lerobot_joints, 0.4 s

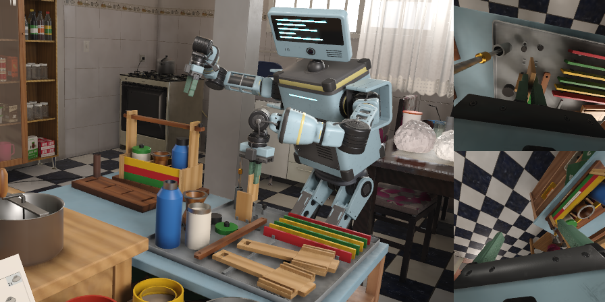R joints 115 60 -59 105 -94 114 -119, 491 -368 1136, 23 -8 -97, 33 94 0, 110. L joints 99 38 -73 85 78 -96 63, 569 242 920, 1 -1 -100, -33 95 -1, 7. Torso joints 427. Base. Camera 1562 1495 1397, -56 -80 -23, -83 56 7
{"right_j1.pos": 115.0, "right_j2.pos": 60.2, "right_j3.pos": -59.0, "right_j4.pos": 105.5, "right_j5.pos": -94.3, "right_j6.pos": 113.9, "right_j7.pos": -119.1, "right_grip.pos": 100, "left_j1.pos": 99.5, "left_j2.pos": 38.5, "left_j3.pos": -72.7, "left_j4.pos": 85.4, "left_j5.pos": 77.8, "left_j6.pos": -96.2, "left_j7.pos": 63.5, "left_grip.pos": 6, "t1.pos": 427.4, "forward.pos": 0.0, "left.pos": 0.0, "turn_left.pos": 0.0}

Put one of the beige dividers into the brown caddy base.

{"right_j1.pos": 114.8, "right_j2.pos": 60.3, "right_j3.pos": -59.0, "right_j4.pos": 105.5, "right_j5.pos": -94.4, "right_j6.pos": 113.8, "right_j7.pos": -119.2, "right_grip.pos": 100, "left_j1.pos": 108.4, "left_j2.pos": 38.2, "left_j3.pos": -71.5, "left_j4.pos": 85.4, "left_j5.pos": 84.3, "left_j6.pos": -103.9, "left_j7.pos": 64.8, "left_grip.pos": 0, "t1.pos": 428.2, "forward.pos": 0.0, "left.pos": 0.0, "turn_left.pos": 0.0}
